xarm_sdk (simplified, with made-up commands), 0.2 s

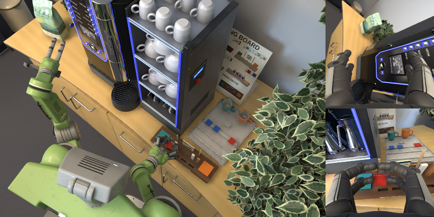R 450 -47 103, 92 -14 -37, -20 -97 -12, 1, tips 18 -13 128, 18 5 127, -18 21 131, -18 -20 131. L 443 524 440, 74 50 -44, 60 -20 78, 126, tips 18 74 147, 18 -74 147, -18 -74 147, -18 74 147. Base. Camera -19 -275 1493, 39 23 -89, 47 -88 -2
right.set_servo_cartesian([449.6, -47.2, 102.7, -162.2, -67.1, -27.9])
right.set_gripper_position(8)
right.move_thumb(18.1, -12.5, 128.2)
right.move_index(18.4, 4.6, 126.7)
right.move_middle(-18.4, 21.0, 130.7)
right.move_ring(-18.4, -20.4, 130.7)
left.set_servo_cartesian([442.7, 524.4, 440.4, 119.6, -26.6, 109.6])
left.set_gripper_position(850)
left.move_thumb(18.4, 74.0, 146.6)
left.move_index(18.4, -74.1, 146.5)
left.move_middle(-18.4, -74.1, 146.5)
left.move_ring(-18.4, 74.1, 146.5)
base.move(0.0, 0.0, 0.0)

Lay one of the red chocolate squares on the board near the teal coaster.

right.set_servo_cartesian([448.8, -45.6, 76.9, -158.8, -70.5, -30.6])
right.set_gripper_position(40)
right.move_thumb(18.1, -13.5, 128.2)
right.move_index(18.4, 6.6, 127.7)
right.move_middle(-18.4, 14.0, 127.7)
right.move_ring(-18.4, -13.4, 127.7)
left.set_servo_cartesian([442.7, 524.3, 440.4, 119.5, -26.6, 109.7])
base.move(0.1, -0.1, 0.0)
